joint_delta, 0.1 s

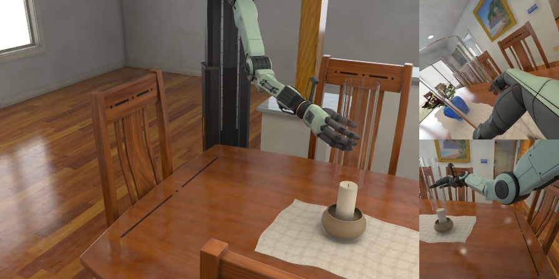R joints 4 40 53 52 -29 25, 939 75 392, 51 80 -31, 84 -54 0, 100, tips 19 -6 148, 26 113 150, 5 113 150, -17 112 146. Torso joints 794. Camera 2041 -720 924, -88 25 -40, 28 96 -1

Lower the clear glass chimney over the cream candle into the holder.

R501498508493495509485t503527502i500483501m501491500r501493500 T475
